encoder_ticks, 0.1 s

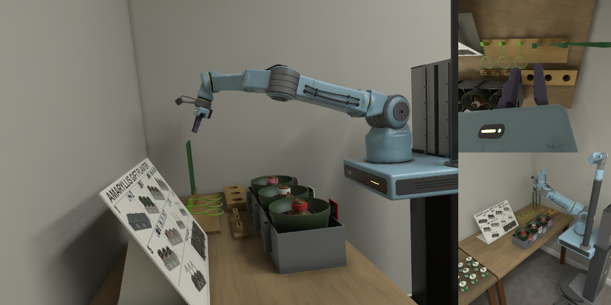R joints -15 72 -89 65 63 101 86, 751 -154 322, 41 6 -91, 19 -98 2, 24. Torso joints 581. Base. Camera 684 1058 369, -5 -99 -12, -99 6 -9
1878,2866,1034,2793,2762,3198,3030,24,581,0,0,2048

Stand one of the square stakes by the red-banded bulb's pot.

1888,2898,988,2765,2808,3181,3137,24,581,0,0,2048
